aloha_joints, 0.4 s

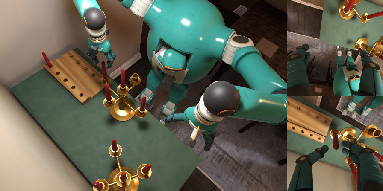R joints 129 88 -97 127 -64 84 134, 357 -240 320, -1 1 -100, -29 96 1, 34, tips 0 -26 145, 12 25 146, -12 25 147. L joints 114 63 -61 84 -73 114 -38, 489 208 442, 0 0 -100, 0 -100 0, 126, tips 0 75 145, 12 -74 147, -12 -74 147. Torso joints 459. Base. Camera 746 138 1014, -44 -17 -88, -52 85 10
[1.987, 1.094, -1.063, 1.465, -1.275, 1.990, -0.655, 1.00, 0.000, 0.075, 0.145, 0.012, -0.074, 0.147, -0.012, -0.074, 0.147, 2.250, 1.532, -1.693, 2.213, -1.121, 1.460, 2.340, 0.27, 0.000, -0.026, 0.145, 0.012, 0.025, 0.146, -0.012, 0.025, 0.147, 0.459, 0.000, 0.000, 0.000]

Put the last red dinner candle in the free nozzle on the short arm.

[1.987, 1.093, -1.063, 1.465, -1.275, 1.990, -0.654, 1.00, 0.000, 0.075, 0.145, 0.012, -0.074, 0.147, -0.012, -0.074, 0.147, 2.268, 1.622, -1.644, 2.132, -1.081, 1.586, 2.143, 0.27, 0.000, -0.026, 0.145, 0.012, 0.025, 0.146, -0.012, 0.025, 0.147, 0.459, 0.000, 0.000, 0.000]
